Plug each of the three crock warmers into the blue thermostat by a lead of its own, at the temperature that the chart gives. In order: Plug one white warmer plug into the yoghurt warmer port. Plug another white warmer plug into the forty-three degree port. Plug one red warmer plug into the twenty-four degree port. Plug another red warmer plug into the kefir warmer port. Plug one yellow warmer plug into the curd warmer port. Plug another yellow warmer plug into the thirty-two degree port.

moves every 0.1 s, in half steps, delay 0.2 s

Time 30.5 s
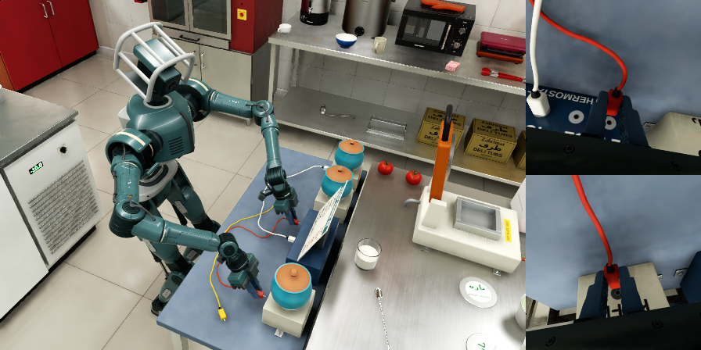C540 R512786437546587481539500592016e417710445 L547786521538591485539499592016e512714599

R516500493e515498505 L518500493500500500500
R516500493500500498500e515496505 L518500493
R519500493 L518500491498500498500
R524500488499500496500 L524500490
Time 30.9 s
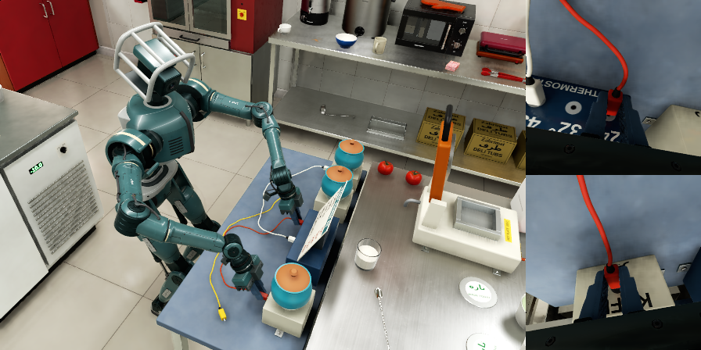C540 R515785436545587480539501592016e420710446 L551786520537592485539499592016e511715598

R531500485 L531500487497500495500
R533502486497500493500 L535502486
R535502484 L537502486497500493500
R531502485 L533502488
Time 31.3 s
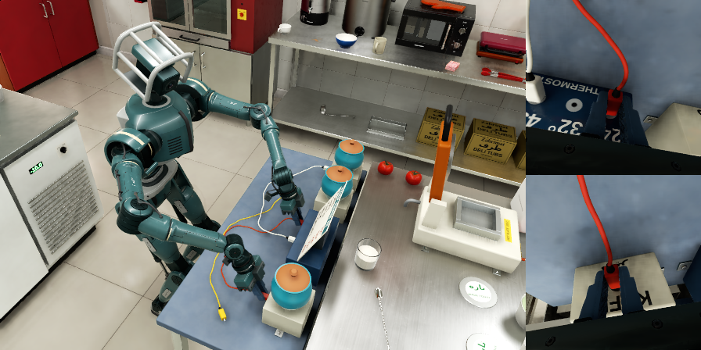C540 R516785435545587480538501592016e422710447 L552785519537592485538499592016e510716596

hold
L533502486495500493500
hold
R533502486
R531502485 L533502488
R524502490 L524502490497500495500
R516500493499500496500 L515502495
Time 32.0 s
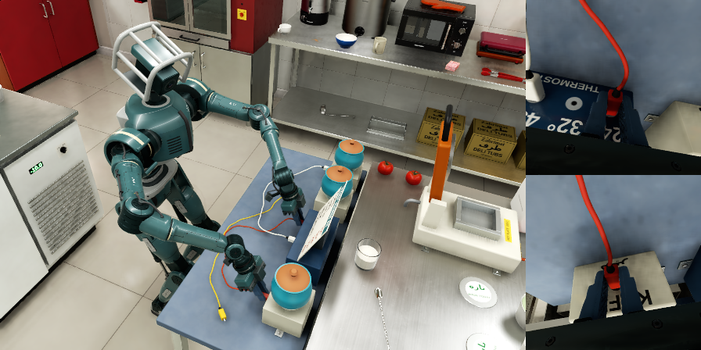C540 R517785435546587480539501592016e423710447 L552785519537592486539499592016e510717594

R507500497500500498500 L506502499498500498500
R500500500 L500502502498500500500
R498500502500498500500 L498500502
hold
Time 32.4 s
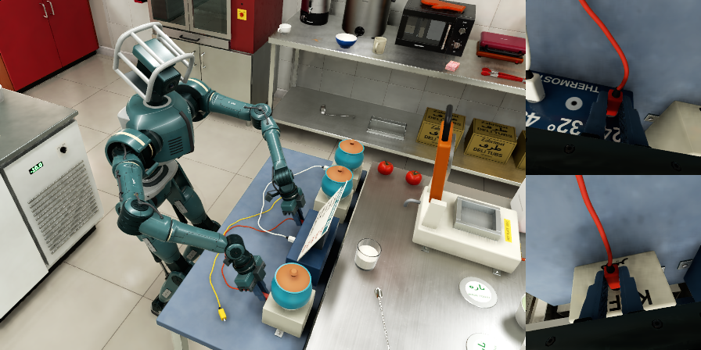C540 R517785435546587480539501592016e422710447 L552785519538592485539499592016e511716596

L500500502
R500500502500500500500
hold
R498500502
R498500502500500500516 L498500502502500500516
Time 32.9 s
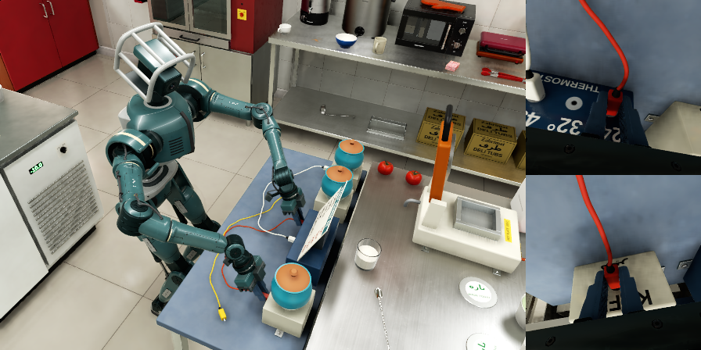C540 R517785435546587480539501592016e422710446 L552785519538591484539500592016e511715597

L500500502
R500500500 L502500500
hold
hold
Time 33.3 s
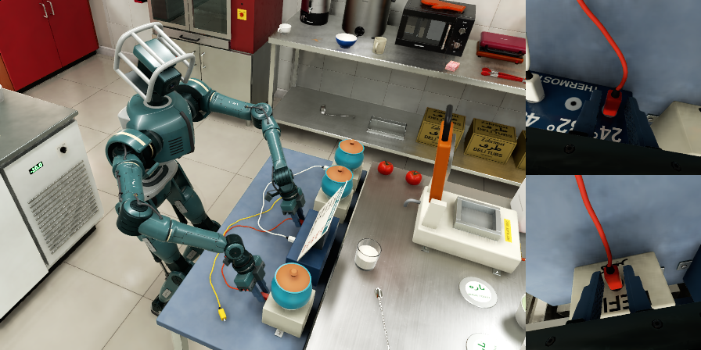C540 R516785435546586480539501592031e421710447 L552785519538591485539499592032e511715597

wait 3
R498494502 L496492501
R491486503500502500506 L493484505500498500506
R479476502500506500500 L487474514500492500500
R469470503500512500500 L484470523500486500500
